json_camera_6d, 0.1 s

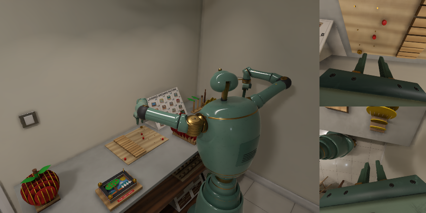R 728 -93 1672, 2 90 44, 37 -41 83, 18. L -167 132 1618, -15 76 64, -81 27 -52, 34. Base. Camera 952, -2 -90 -44
{"right": {"position": [0.728, -0.093, 1.672], "rotation": [-0.927, -0.147, 0.345, 0.374, -0.412, 0.831], "gripper": 0.018}, "left": {"position": [-0.167, 0.132, 1.618], "rotation": [0.564, 0.596, -0.571, -0.812, 0.272, -0.517], "gripper": 0.034}, "base": [0.000, 0.000, 0.000]}

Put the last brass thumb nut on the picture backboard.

{"right": {"position": [0.728, -0.092, 1.672], "rotation": [-0.927, -0.148, 0.345, 0.374, -0.411, 0.831], "gripper": 0.018}, "left": {"position": [-0.170, 0.112, 1.666], "rotation": [0.537, 0.632, -0.559, -0.827, 0.262, -0.498], "gripper": 0.034}, "base": [0.000, 0.000, 0.000]}
